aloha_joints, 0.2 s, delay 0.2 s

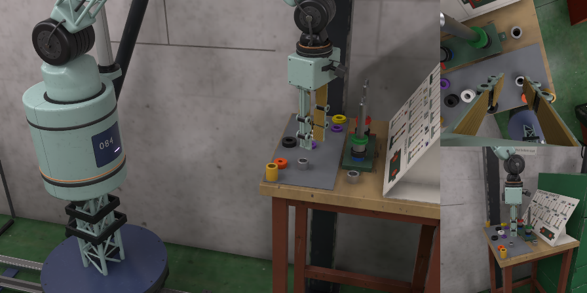R joints -8 40 102 0 37 20, 802 104 959, 1 1 -100, -22 -98 -1, 48. Torso joints 144. Base. Camera 1267 -1086 1653, -47 73 -49, 86 51 -5
[-0.132, 0.696, 1.787, 0.009, 0.644, 0.343, 0.27, 0.144, 0.000, 0.000, 0.000]

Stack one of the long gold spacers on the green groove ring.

[-0.033, 0.655, 1.924, -0.002, 0.565, 0.253, 0.27, 0.144, 0.000, 0.000, 0.000]
